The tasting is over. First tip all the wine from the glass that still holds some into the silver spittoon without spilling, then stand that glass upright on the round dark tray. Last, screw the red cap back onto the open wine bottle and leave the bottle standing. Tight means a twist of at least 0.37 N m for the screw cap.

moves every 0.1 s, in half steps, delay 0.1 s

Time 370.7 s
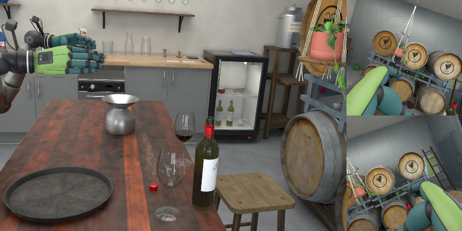C517 R441543496558531575580461454096t515488623i521606624m504606625r487607622l472604602e379608422 L410549612574536443432536436096t515512623i521394624m504394625r487393622l472396602e315615623

hold
L505502502
L514508502499498503500
L528514502499496503500
L543522501498494505500
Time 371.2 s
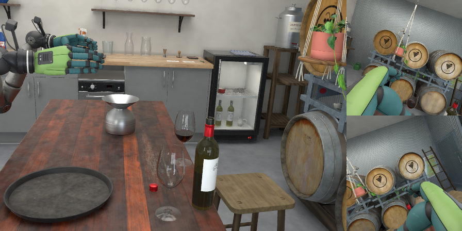C517 R441543496558531575580461454096t515488623i521606624m504606625r487607622l472604602e379608422 L412550612574537443432535435096t515512623i521394624m504394625r487393622l472396602e315615623

L560532499497492508500
L572542497496490509500
L581548497496490509500
L587550495496488511500
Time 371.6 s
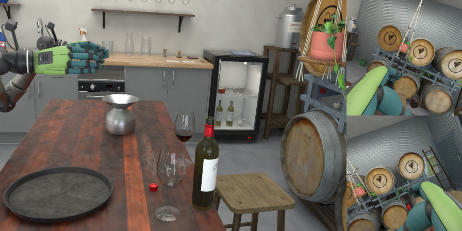C517 R441543496558531575580461454096t515488623i521606624m504606625r487607622l472604602e379608422 L426558612575540447435530430096t515512623i521394624m504394625r487393622l472396602e319614625

L586550493495488512500
L585550491495488512500
L589554489496486513500
L588554487496486513500
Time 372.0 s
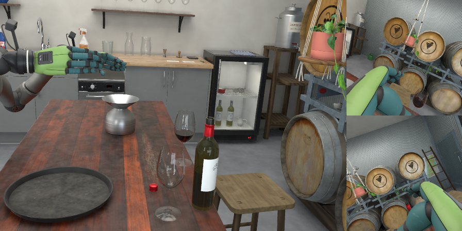C517 R441543496558531575580461454096t515488623i521606624m504606625r487607622l472604602e379608422 L445570610575545452438522424096t515512623i521394624m504394625r487393622l472396602e330613626

L584552489496488511500
L584552489496488511500
L588554487495488512500
L586552488495488512500
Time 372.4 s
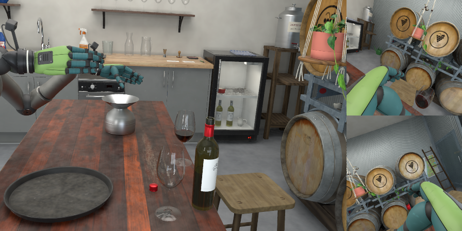C517 R441543496558531575580461454096t515488623i521606624m504606625r487607622l472604602e380608422 L465582608575551457444514418096t515512623i521394624m504394625r487393622l472396602e345614620

L585552491495488512500
L587552490496488513500
L585552491497486513500
L580550491496488511500
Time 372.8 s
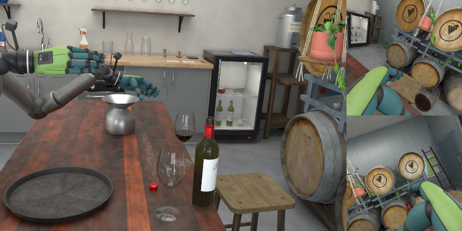C517 R441543496558531575580461454096t515488623i521606624m504606625r487607622l472604602e380608422 L484594605573557462450506413096t515512623i521394624m504394625r487393622l472396602e361615611

L571544489496490509500
L558536491497490508500
L542526495498492505500e532486479
L525516496497496504500e520490490
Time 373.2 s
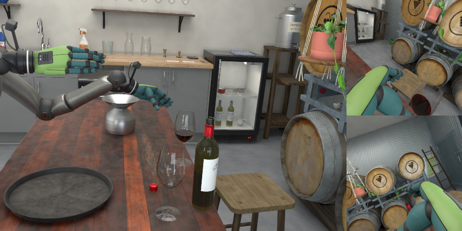C517 R441543496558531575580461454096t515488623i521606624m504606625r487607622l472604602e379608422 L498603603572561466457501410096t515512623i521394624m504394625r487393622l472396602e374612601

L511508499
hold
L502502499
hold
L500500500
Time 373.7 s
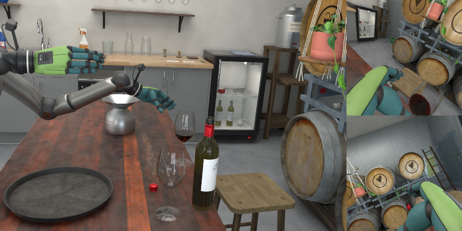C517 R441543496558531575580461454096t515488623i521606624m504606625r487607622l472604602e379608422 L500605603572561467458500409096t515512623i521394624m504394625r487393622l472396602e377611599

L504504498
L509512496
L518524491
L529534487
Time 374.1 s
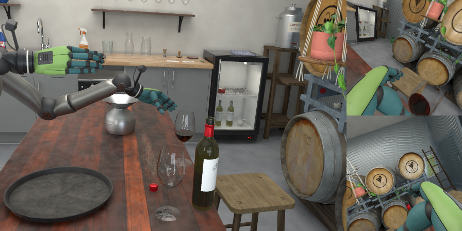C517 R441543496558531575580461454096t515488623i521606624m504606625r487607622l472604602e379608422 L502607602572561467458500409096t515512623i521394624m504394625r487393622l472396602e377611598

L540544482
L549552478
L550552475
L545542478
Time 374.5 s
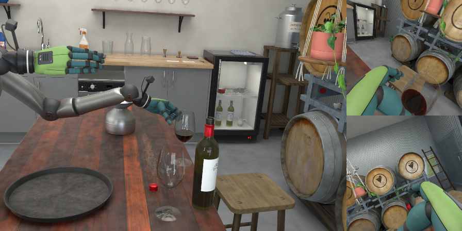C517 R441543496558531575580461454096t515488623i521606624m504606625r487607622l472604602e379608422 L511617598571561466457500410096t515512623i521394624m504394625r487393622l472396602e382609592

L537532484
L526522489
L518516491
L509508496
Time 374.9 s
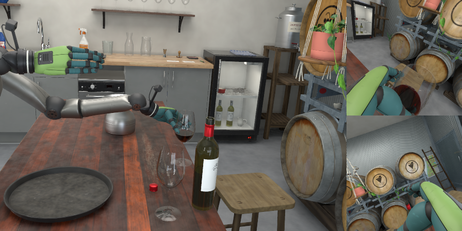C517 R441543496558531575580461454096t515488623i521606624m504606625r487607622l472604602e379608422 L518623595571561466457500410096t515512623i521394624m504394625r487393622l472396602e388606586

L504504498
L502502499
hold
hold
Lm500501500r500501500
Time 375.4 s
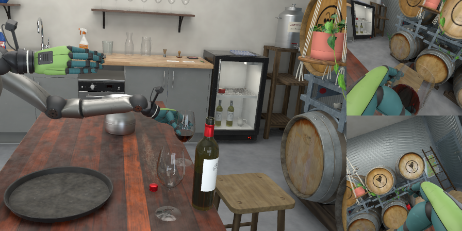C517 R441543496558531575580461454096t515488623i521606624m504606625r487607622l472604602e379608422 L519624594572561467458500409096t515512623i521394624m504394625r487393622l472396602e389605585

Lt500496501i500505501m500505500r500505500l500503502
Lr500505500
Lt500496501i500505501m500505500r500505500l500503502
Lt500493500i500505500m500505500r500505500l500504502
Lt500494500i500505500m500505500r500505500
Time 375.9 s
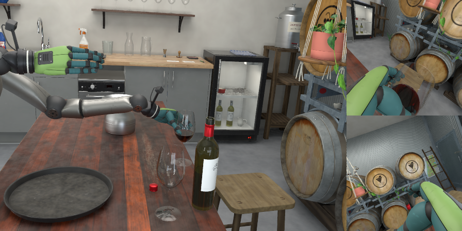C517 R441543496558531575580461454096t515488623i521606624m504606625r487607622l472604602e379608422 L519624594572561467458500409090t515506624i521402626m504401625r488400622l472400605e389605585

Lt500495500i500504500m500505500r500505500l500503501
Lt500501500i500505500m500505500r500505500
Li500501500m500505500r500505500
Li500499500m500505500r500505500l501504502
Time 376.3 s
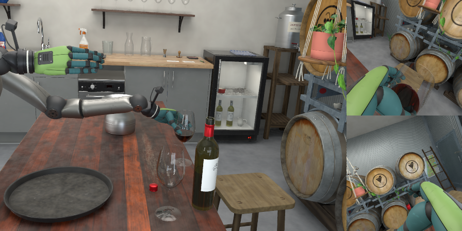C517 R441543496558531575580461454096t515488623i521606624m504606625r487607622l472604602e379608422 L519624594572561467458500409084t515505624i521406625m504406625r488406622l472403606e389605585

Lt500496501i500501500m499500500r500505500l501507503
Lt500485502i500507501m500502500
Lt500476501i500512501m500505500
Lt501471500i500515501m501508500
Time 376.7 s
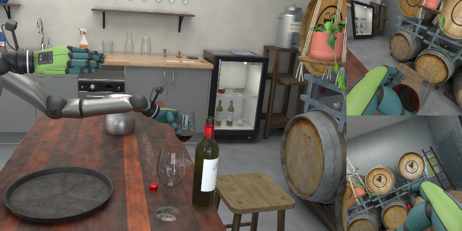C517 R441543496558531575580461454096t515488623i521606624m504606625r487607622l472604602e379608422 L519624594572561467458500409081t515503625i521407626m504406625r488412622l473409609e389605585

Lm501509500
hold
Lt500474500i499516500
L499494503
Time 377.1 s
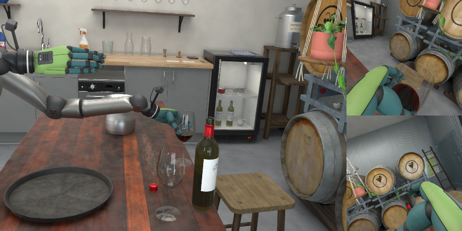C517 R441543496558531575580461454096t515488623i521606624m504606625r487607622l472604602e379608422 L519624594572561467458500409079t516501625i522406626m504406625r488412622l473410609e389605585

L497484504
L491470509t501474500r500504500
L486458516
L479446535503498501500e490496534
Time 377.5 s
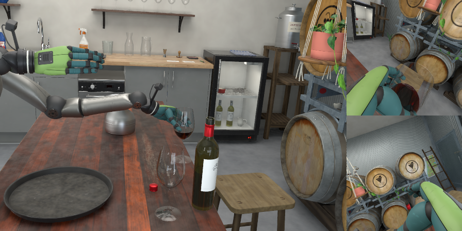C517 R441543496558531575580461454096t515488623i521606624m504606625r487607622l472604602e379608422 L518620596572561467458500409079t514501625i521407625m504406625r487412622l473410609e388605586

L471440555505498502500
L467448572508500503500t503474500m500510499r500502500
L463458588509500504500
L462472598512498505500
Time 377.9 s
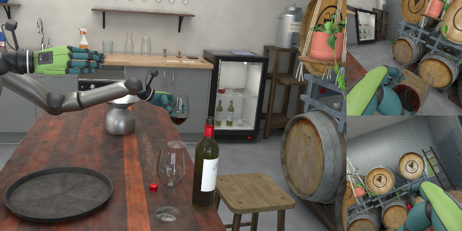C517 R441543496558531575580461454096t515488623i521606624m504606625r487607622l472604602e379608422 L512609609571564470459504409079t515501625i521407625m504406625r487412622l473410609e385604595

L462480602512498505500
L464486603513498507500
L468488601514498506500e478478554
L469490603513496504500e477476552
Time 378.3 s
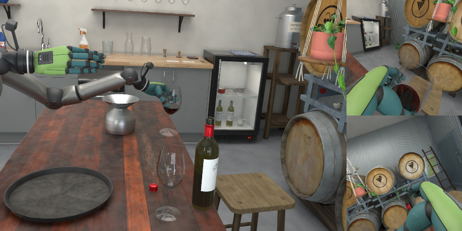C517 R441543496558531575580461454096t515488623i521606624m504606625r487607622l472604602e379608422 L504605632568570478460510409079t516501625i521407625m503407625r487413622l473410609e380601607

L472492604513496504500
L473490603514498506500
L472488604514498506500
L468486606513496504500t500474500m501509500r500501500
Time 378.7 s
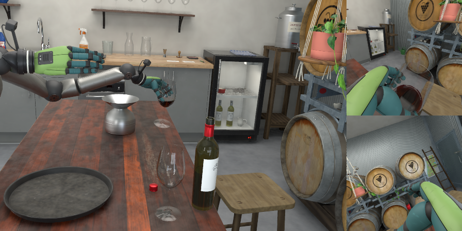C517 R441543496558531575580461454096t515488623i521606624m504606625r487607622l472604602e379608422 L497604655565575487461518410079t516501625i521407625m503407625r487413622l473410609e376596617

L464486603512496505500
L461482596513498507500
L455478597514498506500
L446478592514496506500
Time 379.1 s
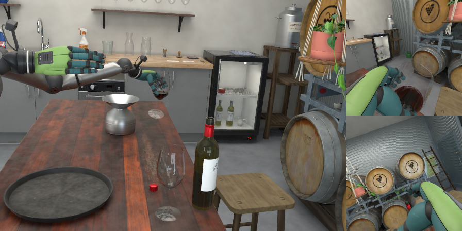C517 R441543496558531575580461454096t515488623i521606624m504606625r487607622l472604602e379608422 L489601678562579495462525411079t515501625i521407625m504407625r487412622l473410609e373589625

L440478586513496504500
L430480580514496506500e449484541
L420484572514496506500e433488545
L409490559514498506500
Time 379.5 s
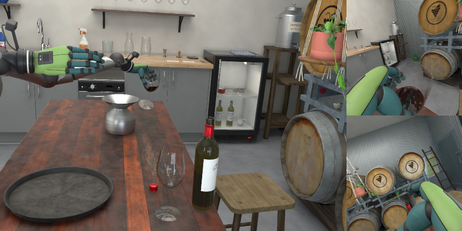C517 R441543496558531575580461454096t515488623i521606624m504606625r487607622l472604602e379608422 L475597697558581505463532413079t515501625i521407625m504407625r487412622l473410609e365585633

L405496543514498506500
L402502531514498506500e402508531
L404508519512498505500t501472500m500508500r500503500e414530512
L402516514512498505500e418546497
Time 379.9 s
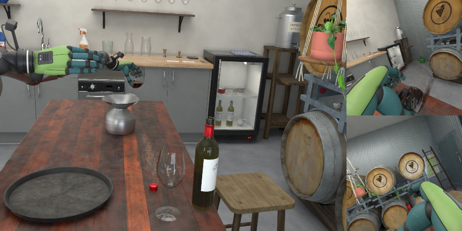C517 R441543496558531575580461454096t515488623i521606624m504606625r487607622l472604602e379608422 L453597707554583515463540416079t515501625i521407625m504407625r487412622l473410609e345585641

L397522509512496505500
L399524508512496505500
L413522505510498506500
L435516508507498505500
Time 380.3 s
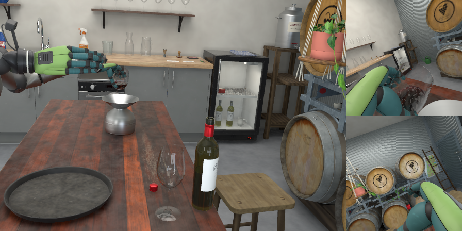C517 R441543496558531575580461454096t515488623i521606624m504606625r487607622l472604602e379608422 L432601709551583523463546419079t515501625i521407625m503406626r487413622l473410609e327594640

L462508513504498503500
L484502513503498501500
hold
hold
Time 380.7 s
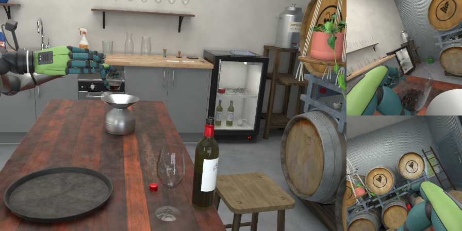C517 R441543496558531575580461454096t515488623i521606624m504606625r487607622l472604602e379608422 L425603711550583526463547420079t515501625i521407625m503407626r487413622l473410609e320597638

hold
hold
hold
L498498501
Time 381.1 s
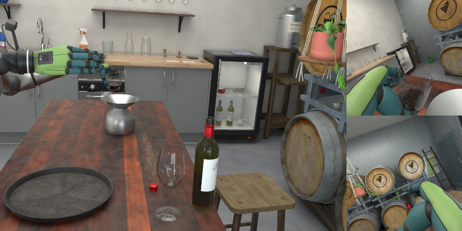C517 R441543496558531575580461454096t515488623i521606624m504606625r487607622l472604602e379608422 L425603711549583526463547420079t515501625i521407625m503407626r487413622l473410609e320598638

hold
hold
L501496497504502503500
L502496495509500504500
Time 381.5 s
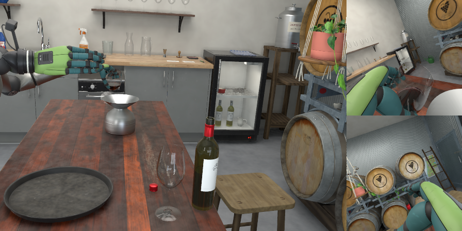C517 R441543496558531575580461454096t515488623i521606624m504606625r487607622l472604602e379608422 L425603711549583526463547420079t515501625i521407625m503407626r487413622l473410609e320598638

L504494491515500508500
L507492487521500512500
L508490485528500515500
L508492485530500516500
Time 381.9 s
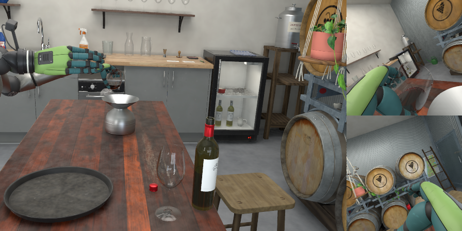C517 R441543496558531575580461454096t515488623i521606624m504606625r487607622l472604602e379608422 L426602710543582537459555427079t516501625i521407625m503407626r487413622l473410609e320598638

L506492486530500516500e499502498
L505494488530500516500e499502498
L504496489527500513500e501504497
L504498491521500512500e501506497
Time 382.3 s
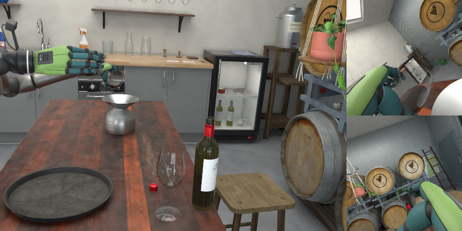C517 R441543496558531575580461454096t515488623i521606624m504606625r487607622l472604602e379608422 L427600707534576555451564441079t516501625i521407625m503407626r487413622l473410609e320599637

L504500494519500511500e501504497
L504500494518500509500e501504497
L502500495515500508500
L502500495515500508500
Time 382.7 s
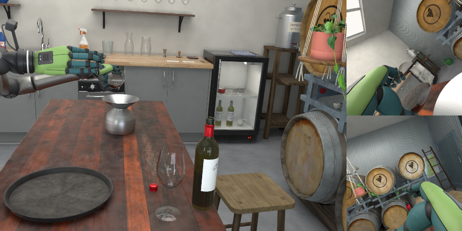C517 R441543496558531575580461454096t515488623i521606624m504606625r487607622l472604602e379608422 L427600706528570566446568451079t516501625i521407625m503407626r487413622l473410609e320600636

L502500495515500508500
L504498494515500508500
L504498494515500508500
L504500494515500508500
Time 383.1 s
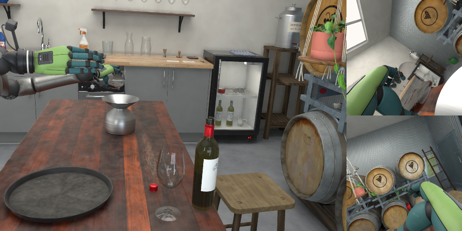C517 R441543496558531575580461454096t515488623i521606624m504606625r487607622l472604602e379608422 L428600706524564573442570459079t516501625i521407625m503407626r487413622l473410609e321601636

L503500492515500508500
L504500491515498508500
L504500491517498507500
L504500491515500508500
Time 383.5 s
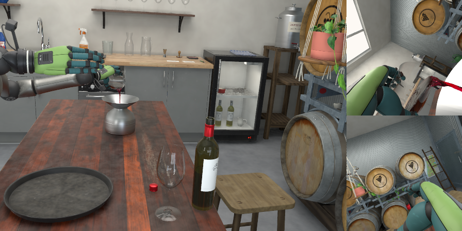C517 R441543496558531575580461454096t515488623i521606624m504606625r487607622l472604602e379608422 L429600704520556580438571466079t517501625i521407625m503407626r487413622l473410609e321603635

L504500491515500508500
L504498491515500508500
L504500491515500508500e499496503
L504498491516500510500
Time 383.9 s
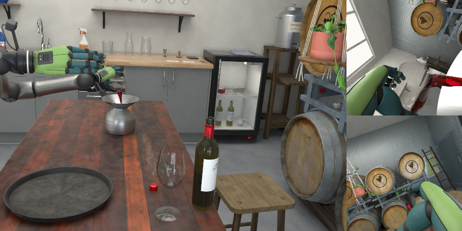C517 R441543496558531575580461454096t515488623i521606624m504606625r487607622l472604602e379608422 L430600702517547586433570475079t517501625i521407625m503407626r487413622l473410609e322604634

L504496491516500510500
L505494488515500508500
L505490488518500509500
L506486486519500511500
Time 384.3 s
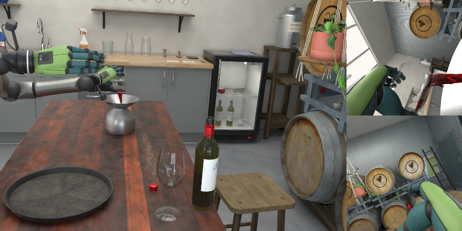C517 R441543496558531575580461454096t515488623i521606624m504606625r487607622l472604602e379608422 L431598700514537592429568483079t517501625i521407625m503407626r487413622l473410609e322603634

L508480485519500511500
L508476485521500510500
L507478487518500509500
L505482488515500508500
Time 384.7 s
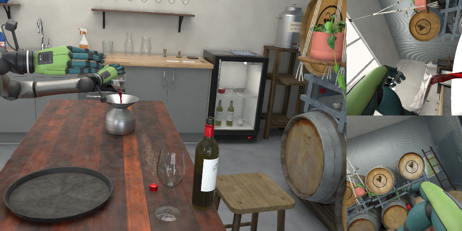C517 R441543496558531575580461454096t515488623i521606624m504606625r487607622l472604602e379608422 L432594697512524596424564493079t517501625i521407625m503407626r487413622l473410609e323602635

L504486491513500507500
L503492496
L502496499504500503500
hold
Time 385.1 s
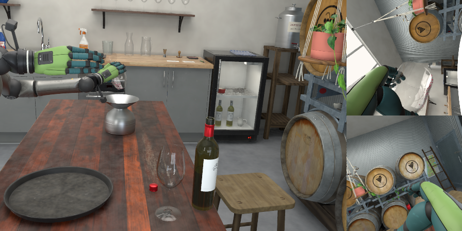C517 R441543496558531575580461454096t515488623i521606624m504606625r487607622l472604602e379608422 L433591696511518598421561498079t517501625i521407625m503407626r487413622l473410609e323601636

hold
hold
hold
hold
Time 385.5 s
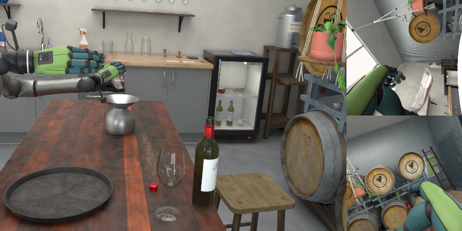C517 R441543496558531575580461454096t515488623i521606624m504606625r487607622l472604602e379608422 L433591696511518598421561498079t517501625i521407625m503407626r487413622l473410609e323601636

hold
hold
hold
hold
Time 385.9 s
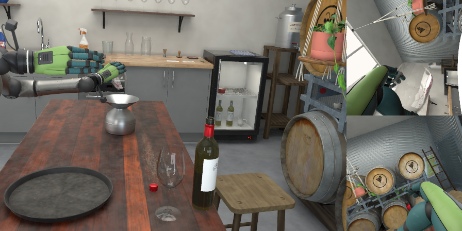C517 R441543496558531575580461454096t515488623i521606624m504606625r487607622l472604602e379608422 L433591696511518598421561498079t517501625i521407625m503407626r487413622l473410609e323601636

hold
hold
hold
hold
